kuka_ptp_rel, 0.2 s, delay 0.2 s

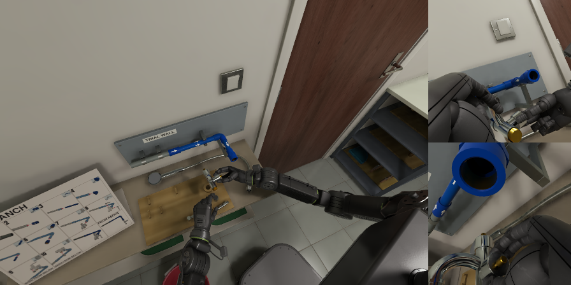R joints 18 12 -35 101 27 -31 101, 549 62 103, 23 97 0, 91 -21 -36, 19, tips 12 24 104, 20 56 105, 6 56 104, -8 35 48, -18 34 43. L joints 17 66 -41 122 17 2 63, 470 137 133, 35 -70 -62, -66 29 -70, 26, tips 13 -13 104, 13 -65 105, 5 -36 62, -8 -34 55, -18 -33 50. Torso joints 687. Base. Camera 271 270 826, 48 -34 -81, -60 -80 -2

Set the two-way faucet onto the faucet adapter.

R: PTP_REL {A1 -1.82, A2 3.15, A3 -0.98, A4 2.27, A5 -1.78, A6 6.97, A7 -3.72}
R: GRIP(4.5)
